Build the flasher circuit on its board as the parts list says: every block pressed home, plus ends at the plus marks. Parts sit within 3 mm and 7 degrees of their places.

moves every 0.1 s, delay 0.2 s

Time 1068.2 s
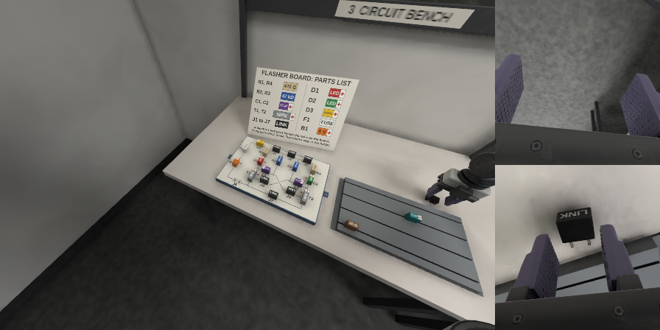C552 R671632320501600501575500434042e659562242 L359576265500600501542500591094e369551187 E475552

R499510500
R500510500
R500504500
hold
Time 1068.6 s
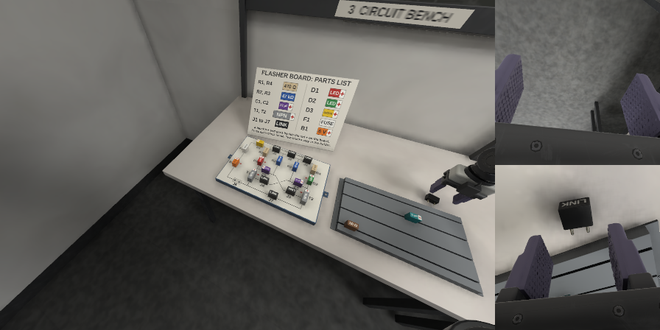C552 R671632319500600500575500434055e659562242 L359576265500600501542500591094e369551187 E475552

hold
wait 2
R501505500500500500492
R501511500
R500518500
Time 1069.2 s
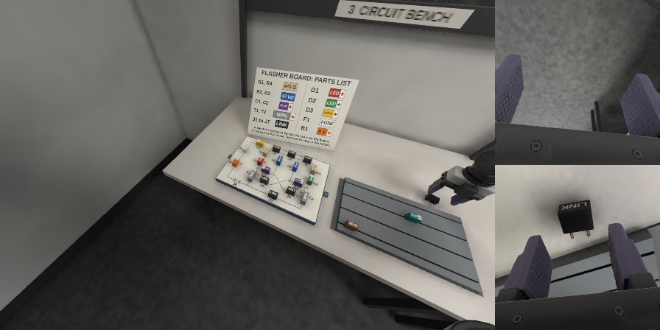C552 R671633319500600500575500434055e659562242 L359576265500600501542500591094e369551187 E475552

R500522500
R500520500
R500515500
R500508500
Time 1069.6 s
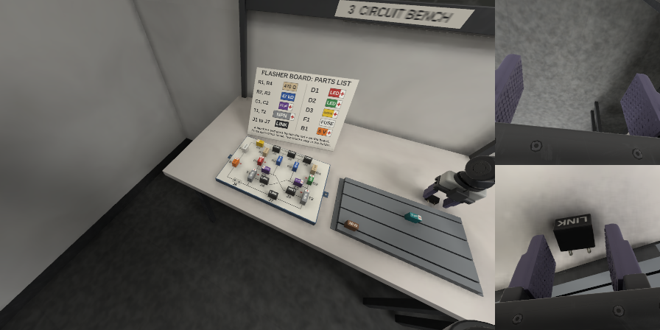C552 R671641319500600500575500434047e659564244 L359576265500600501542500591094e369551187 E475552

R500503500500500499460
R500500500500500499460
R500499500500500500462
hold
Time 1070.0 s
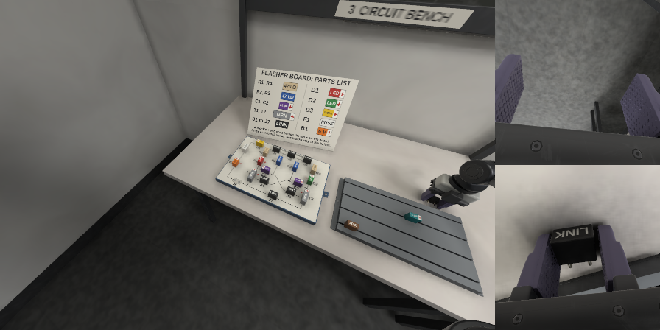C552 R671644319501600500575499434033e658564246 L359576265500600501542500591094e369551187 E475552

hold
R500495500
R499488499
R499476499
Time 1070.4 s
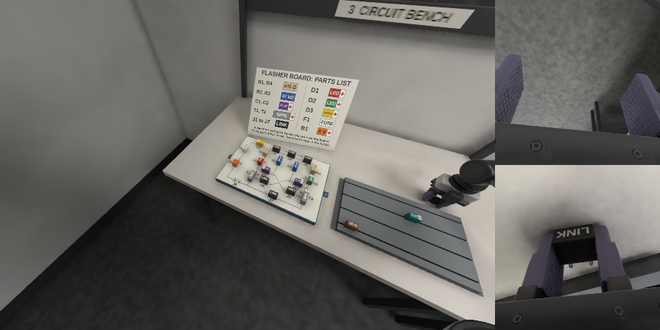C552 R671643319501600500575500434032e658564245 L359576265500600501542500591094e369551187 E475552

R499469499e501496488
R500474501e501499492
R501487501
R500509501
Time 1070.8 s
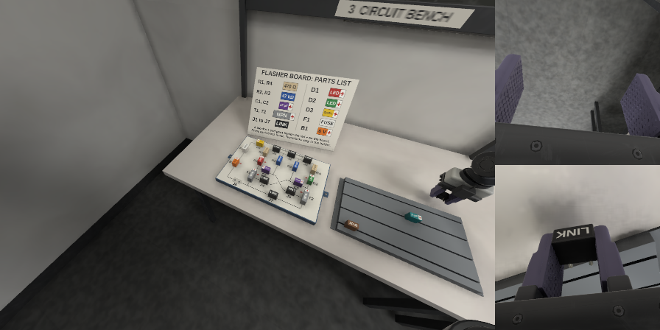C552 R671632319501600500575500434032e659563241 L359576265500600501542500591094e369551187 E475552

R500527501
R500527500
R500518500
R500508500
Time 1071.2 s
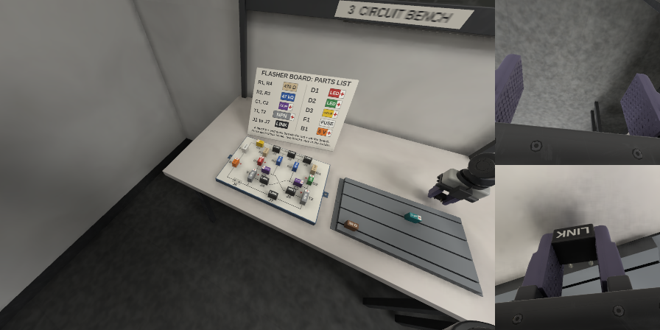C552 R671639319501600500575500434032e659564244 L359577265500600501542500591094e369551186 E475552

hold
hold
R500501500
R500503500
R500505500
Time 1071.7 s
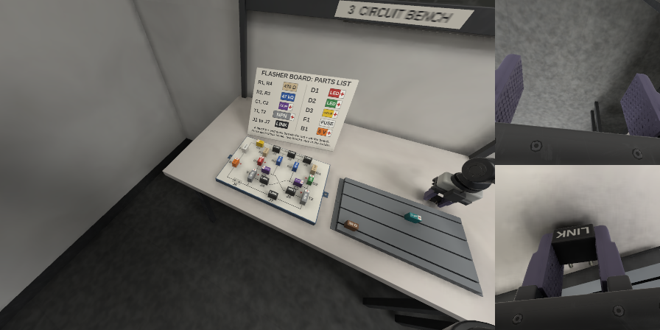C552 R671641319501600500575500434032e658564245 L359577265500600501542500591094e369551186 E475552

R500505500
R500504500
R500503500
hold
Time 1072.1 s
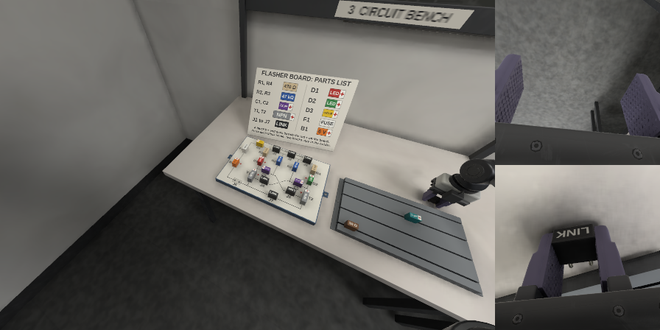C552 R671643319501600500575500434032e658565245 L359577265500600501542500591094e369551187 E475552

hold
R500500500500500500510
hold
hold
hold
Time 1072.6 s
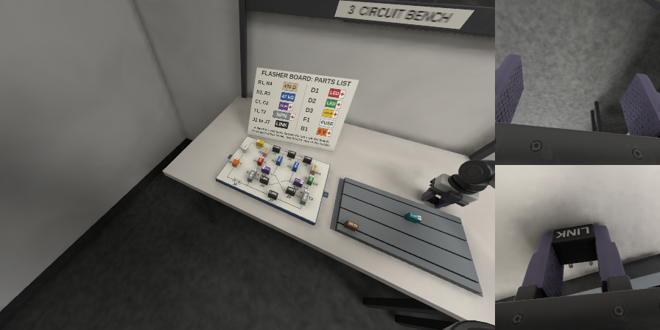C552 R671644319501600500575500434032e658565245 L359577265500600501542500591094e369551186 E475552

hold
R500496500
R500489500
R500477500
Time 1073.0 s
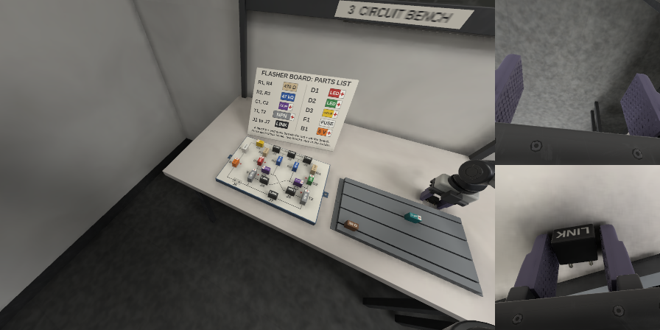C552 R671643320501600500575500434042e658565245 L359577265500600501542500591094e369551187 E475552

R500465500500500500513
R500468500
R500481500
R500498500
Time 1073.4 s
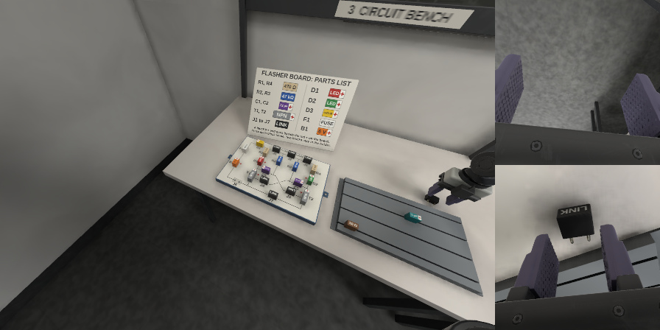C552 R671632319501600500575500434042e659562242 L359577265500600501542499591094e369551187 E475552

R499508500
R499510500
R500505500
hold
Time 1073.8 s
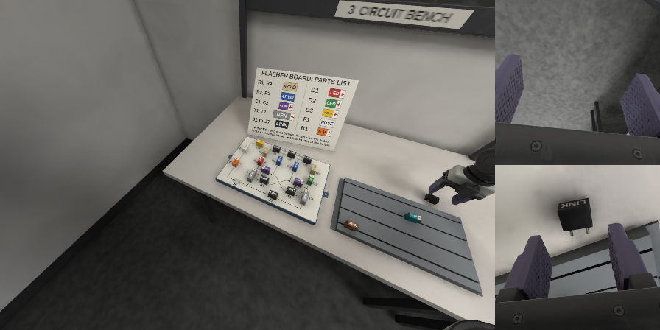C552 R671633319501600500575500434055e659562242 L359577265500600501542500591094e369551186 E475552

hold
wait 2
R500505500500500500492
R501511501
R500518501
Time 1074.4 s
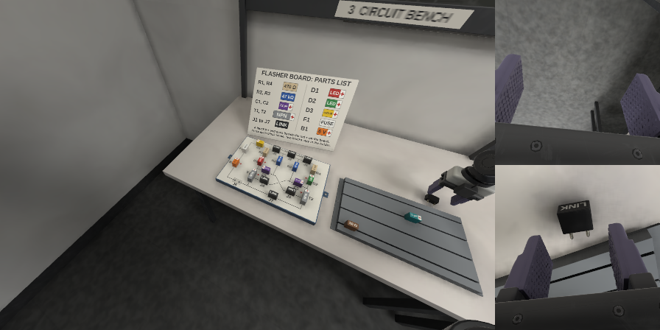C552 R671633319501600500575500434055e659562242 L359577265500600501542500591094e369551187 E475552

R500521500
R500520499
R500515499
R500508500
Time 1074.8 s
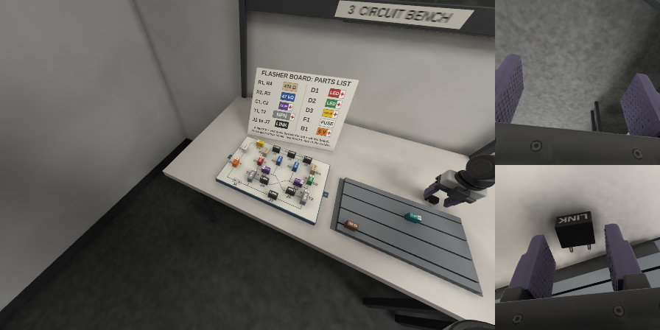C552 R671640320501600500575500434047e658564244 L359577265500600501542500591094e369551186 E475552

R500503500500500500460
R500500501500500500460
R500500500500500500462
Re501504499
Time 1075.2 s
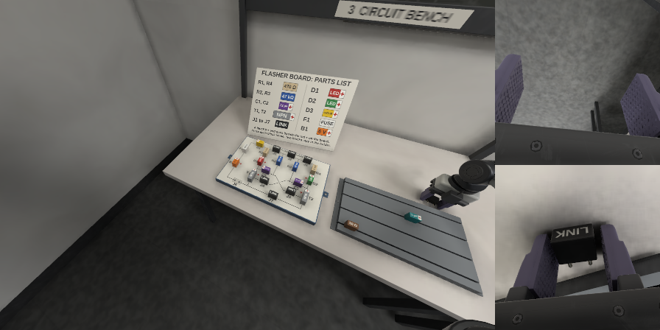C552 R671644319501600500575500434034e658564246 L359577265500600501542500591094e369551187 E475552

R500499500
R500495499
R499489498
R499476499
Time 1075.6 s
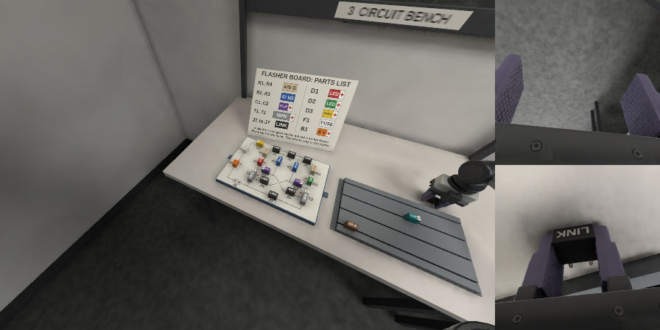C552 R671647321501600500575500434032e658568247 L359580270500600501543499590094e368554191 E475552

R500468500
R500473501
R501487501
R500509501
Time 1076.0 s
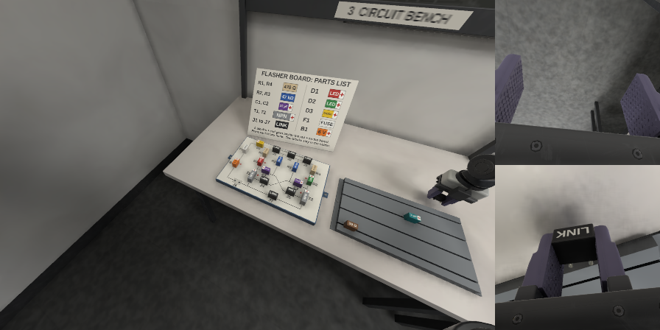C552 R671636321501600500575500433032e658566243 L359580270500600501543500590094e368554191 E475552

R500526500
R500528500
R500518500
R500508501
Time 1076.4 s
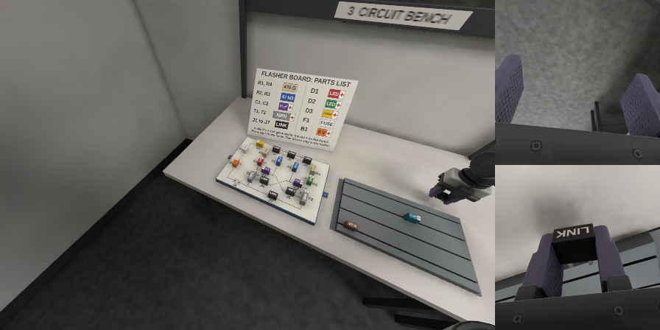C552 R671640321501600500575499434032e658567245 L359580270500600501543500590094e368554191 E475552

hold
R500500500
hold
hold
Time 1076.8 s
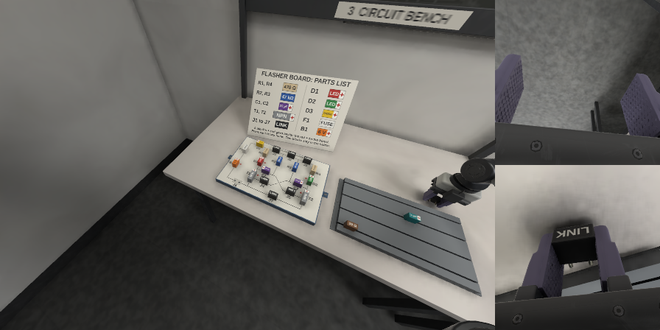C552 R671645321501600500575500434032e658567246 L359580270500600501543500590094e368554191 E475552

R500502500
R500505500
R500506500
R500505500
hold
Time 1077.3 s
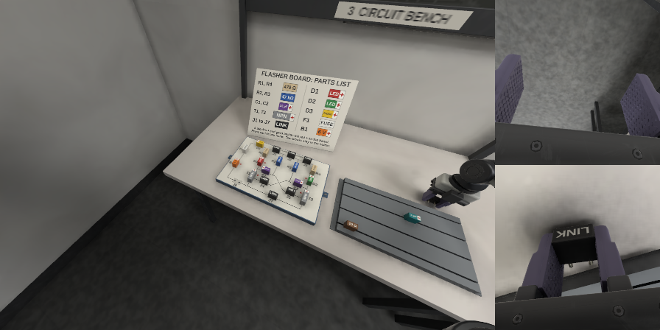C552 R671646321501600500575500434032e658568247 L359580270500600501543500590094e368554191 E475552

hold
hold
R500500500500500500510
hold
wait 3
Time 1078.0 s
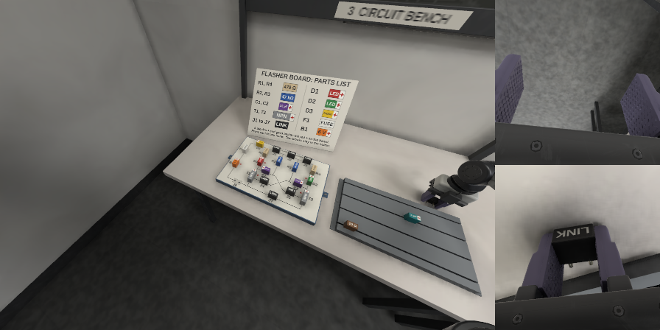C552 R671647321501600500575500434032e658568247 L359580270500600501543500590094e368554191 E475552

hold
R500498500
R500492500
R500482500
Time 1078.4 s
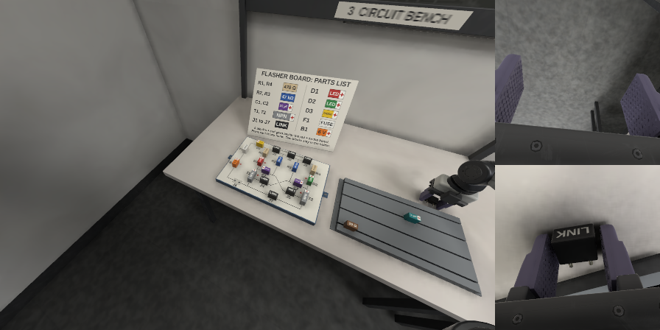C552 R671647321501600500575500434042e658568247 L359580270500600501543500590094e368554191 E475552

R500469500
R500465500500500500513
R500476500
hold
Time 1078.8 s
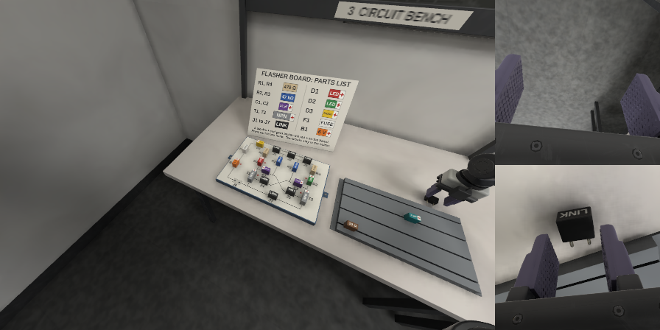C552 R671636321501600500575500434042e658565244 L359580270500600501543500590094e368554191 E475552

R500505500e500505500
R500510500
R500508500
hold
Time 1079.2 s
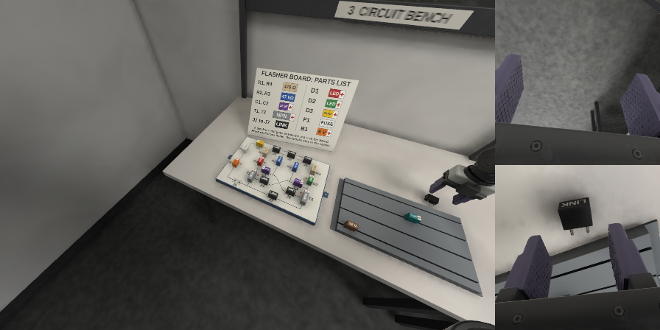C552 R671633319501600500575500434055e659564242 L359577265500600501542500591094e369552187 E475552

hold
hold
R500505500500500500492
R500511500
R500518500
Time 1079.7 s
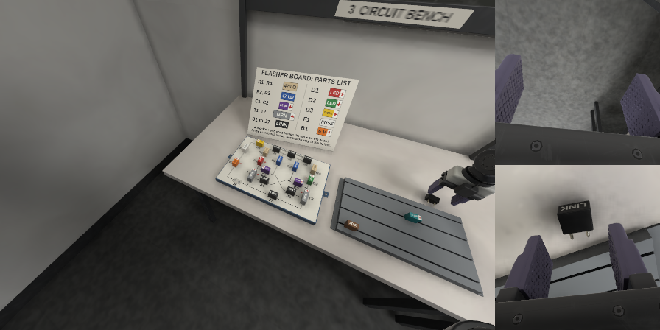C552 R671633319501600500575500434055e659563242 L359576265500600501542499591094e369551187 E475552

R500521500
R500520500
R500515500
R500508500
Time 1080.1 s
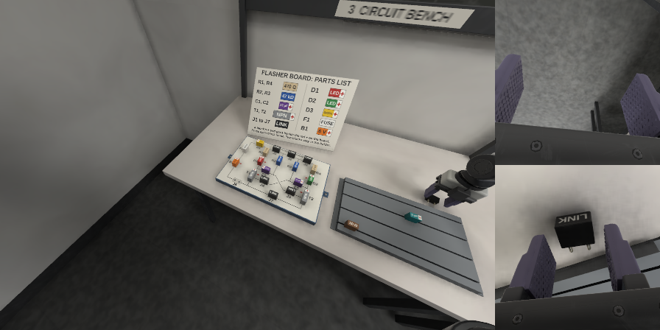C552 R671640319501600500575500434047e658564245 L359576265500600501542500591094e369551187 E475552

R501502500500500500460
R501500500500500500460
R500500500500500500462
hold
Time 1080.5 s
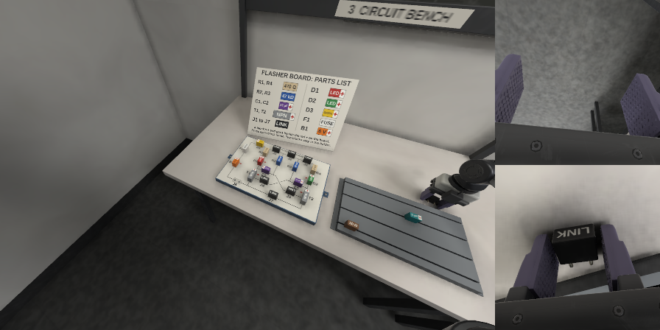C552 R671643319500600500575500434034e658565245 L359576265500600501542500591094e369551187 E475552

R500499499
R499495499
R499488498
R499477499
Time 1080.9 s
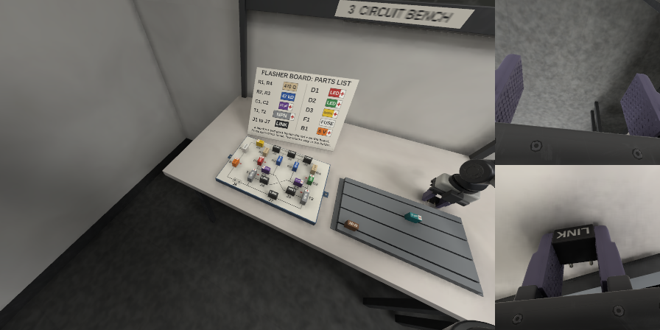C552 R671643319501600500575500434032e658565245 L359576265500600501542500591094e369551187 E475552

R500469500
R500473501
R501486501
R500509501
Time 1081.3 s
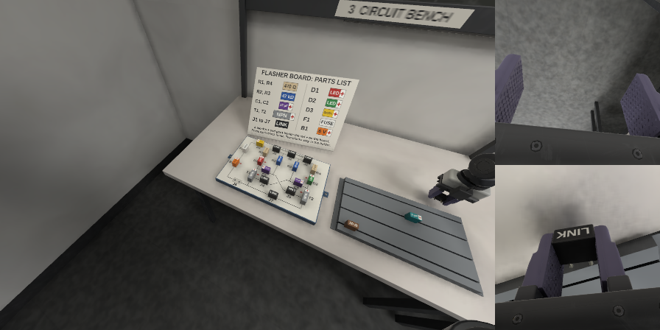C552 R671635319501600500575500434032e659563242 L359576265500600501542500591094e369551187 E475552

R500527501
R500528501
R500518500
R500508500
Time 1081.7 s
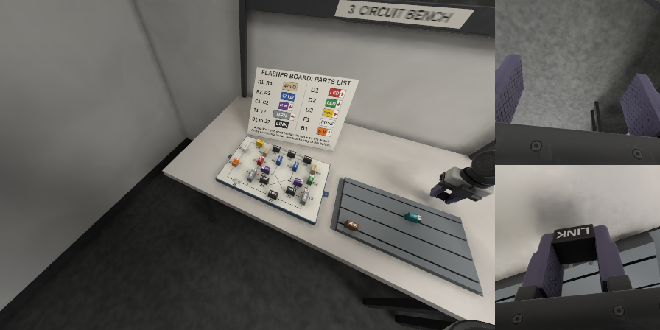C552 R671638319500600500575500434032e658564244 L359576265500600501542500591094e369551187 E475552

hold
hold
hold
R500501500
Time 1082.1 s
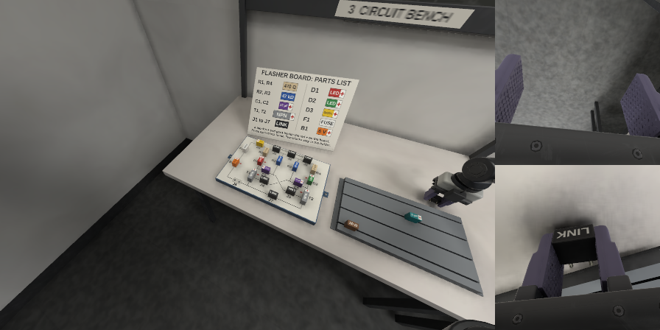C552 R671641319500600500575500434032e658564245 L359576265500600501542500591094e369551187 E475552

R501503501
R501505501
R500505500
R500504500
R500502500
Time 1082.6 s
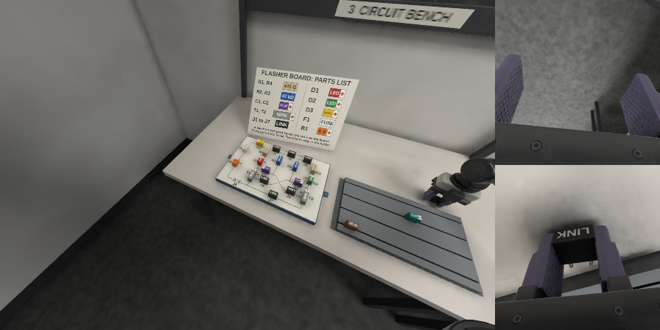C552 R671643320500600500575500434032e658564246 L359576265500600501542500591094e369551187 E475552

hold
hold
R500500500500500500510
hold
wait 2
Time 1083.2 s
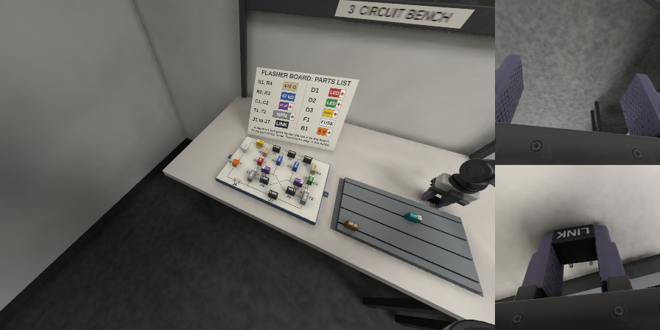C552 R671643320501600500575500434032e658564246 L359576265500600501542500591094e369551187 E475552

hold
hold
R500497500
R500491500
R500481500e501498491
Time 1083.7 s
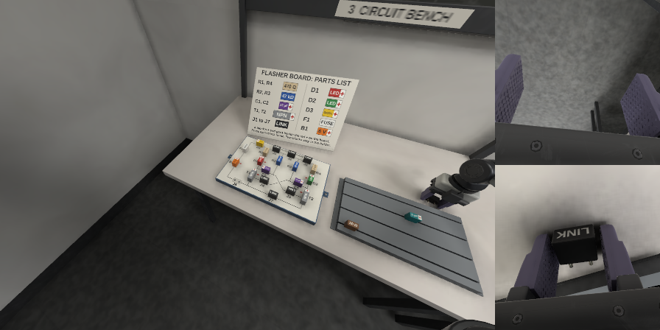C552 R671643320501600500575500434042e658564246 L359576265500600501542500591094e369551187 E475552

R500469500e501496489
R500466500500500500513e501495489
R499477499
R499493499
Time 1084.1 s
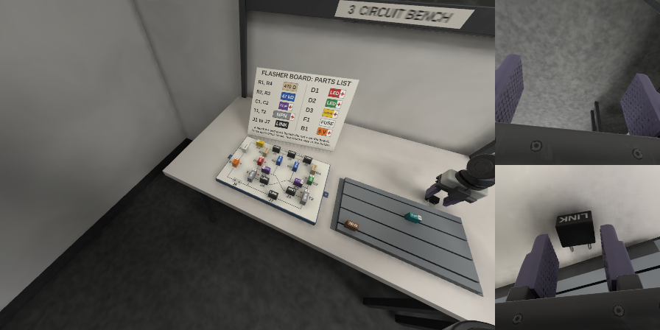C552 R671634320501600500575500434042e659563242 L359577265500600501542500591094e369551187 E475552

R499507499500500500500
R500510500
R500506500
hold
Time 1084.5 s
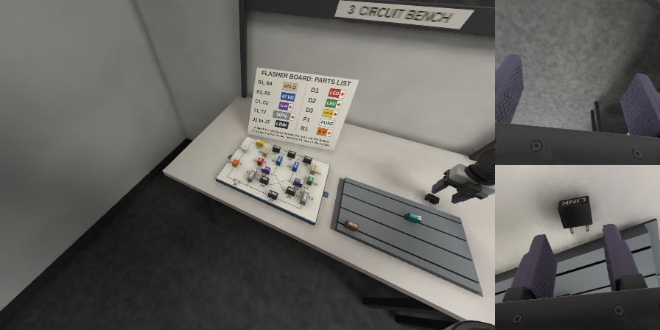C552 R671632319501600500575500434054e659563242 L359577265500600501542500591094e369551186 E475552

hold
hold
hold
R501506500500500500492
R501512501
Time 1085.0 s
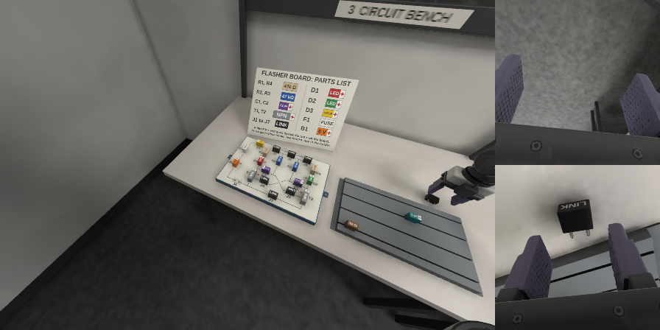C552 R671633319501600500575500434055e659563242 L359577265500600501542500591094e369551187 E475552

R500518501
R500521500
R500520499
R500515500
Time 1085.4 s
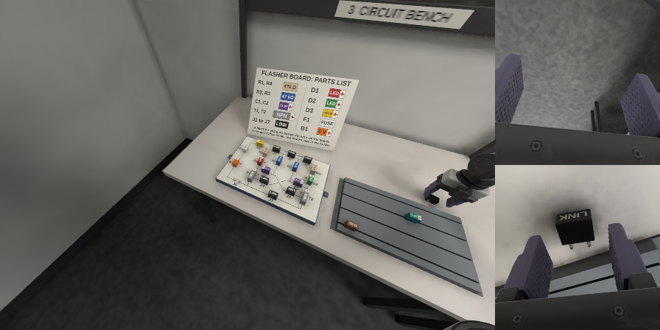C552 R671638320501600500575500434051e659564243 L359577265500600501542500591094e369551187 E475552

R500508500
R500503500500500500460
R501500500500500500460
R501500500500500500462
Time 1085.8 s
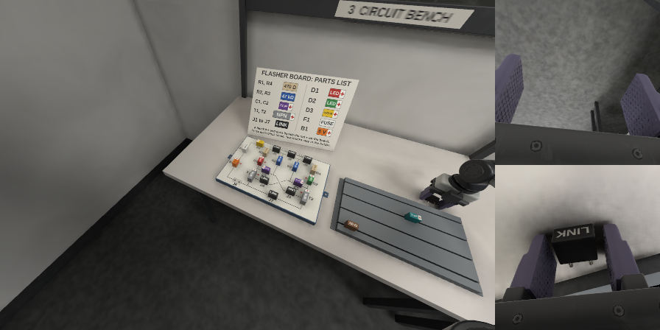C552 R671644319501600500575500434038e658565246 L359577265500600501542500591094e369551187 E475552

R500500500
R499499500
R499495499
R499488498
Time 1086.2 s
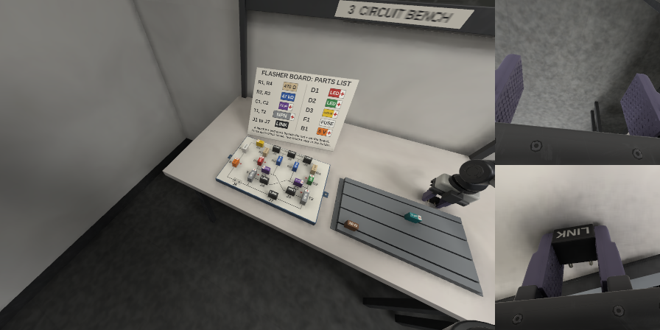C552 R671644320500600500575500434032e658565246 L359577265500600501542500591094e369551187 E475552

R499476499
R500468500
R500473501
R500487501
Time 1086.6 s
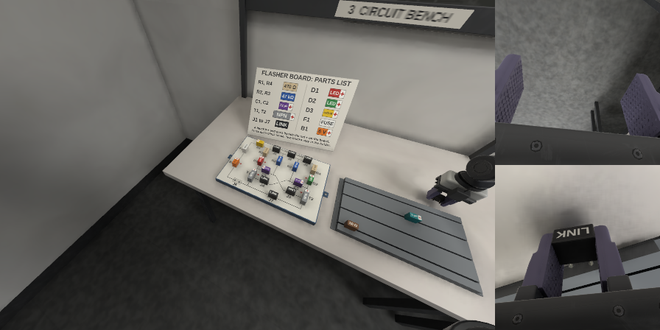C552 R671635319501600500575500434032e659563242 L359577265500600501542500591094e369551187 E475552

R500510501
R500526501e500509508
R500527500
R500518500
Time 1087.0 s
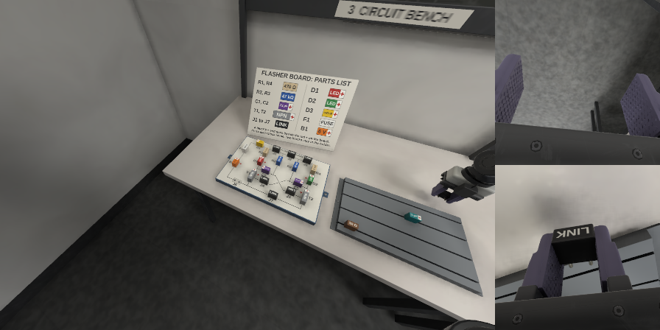C552 R671635319500600500575500434032e659562242 L359577265500600501542500591094e369551187 E475552

R500509500
hold
hold
hold
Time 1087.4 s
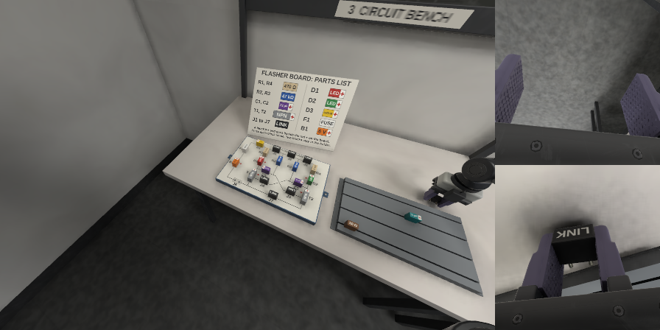C552 R671642319501600500575500434032e659565245 L359577265500600501542500591094e369551187 E475552

R500501500
R500503500
R500505500
R500505500
R501504500
hold
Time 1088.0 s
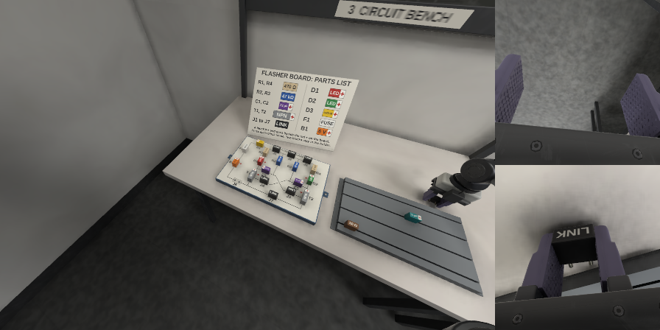C552 R671643319500600500575500434032e658565245 L359577265500600501542500591094e369551187 E475552

R500500500
hold
hold
R500500500500500500510
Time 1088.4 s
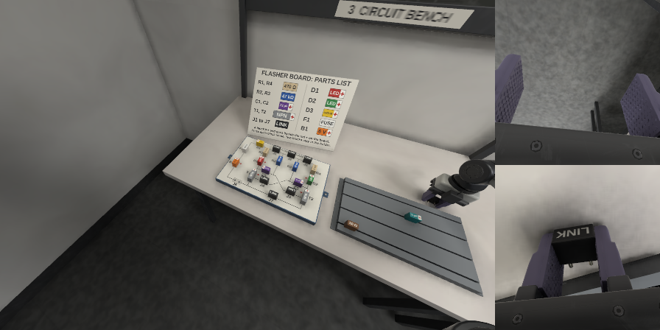C552 R671644320501600500575500434032e658565245 L359577265500600501542500591094e369551187 E475552

hold
hold
hold
hold
hold
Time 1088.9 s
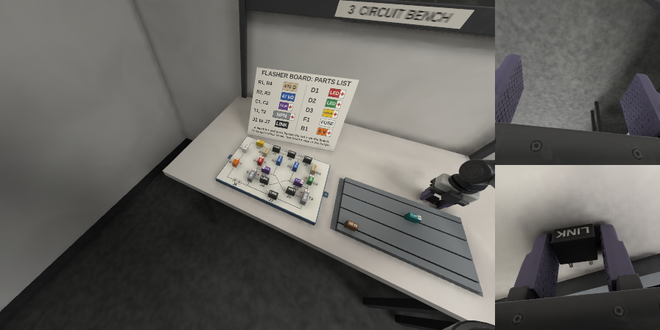C552 R671644320501600500575500434042e658565245 L359577265500600501542500591094e369551187 E475552

R500497500
R500492500
R500481500
R500468500
R500466500500500500513
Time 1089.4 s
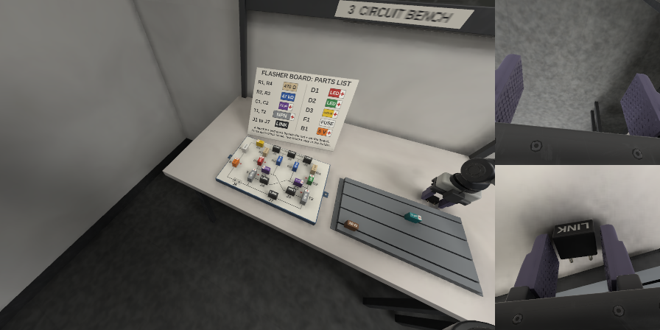C552 R671640320501600500575500434042e659564244 L359577265500600501542500591094e369551187 E475552

R500477500
R500493499
R499506499
R500510500
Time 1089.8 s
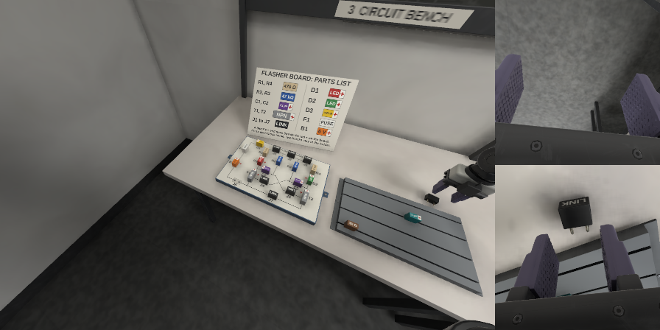C552 R671630319501600500575500434042e659562241 L359577265500600501542499591094e369551186 E475552

R500507501
hold
hold
hold
